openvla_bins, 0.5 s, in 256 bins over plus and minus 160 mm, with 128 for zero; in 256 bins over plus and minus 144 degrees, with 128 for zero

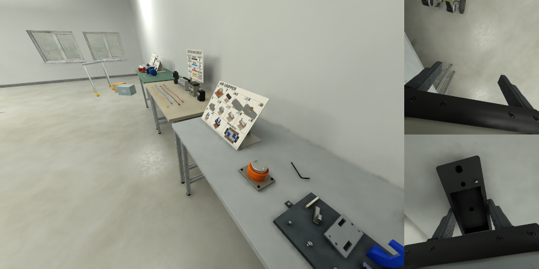R 697 285 359, 0 83 56, -97 13 -20, 58. L -400 -111 149, 0 83 56, -100 1 -2, 110. Base. Head -1 34. Camera 487, 0 -83 -56

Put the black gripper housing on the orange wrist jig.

70 70 101 128 122 124 111 128 128 128 128 128 128 255 128 128 128 128 128
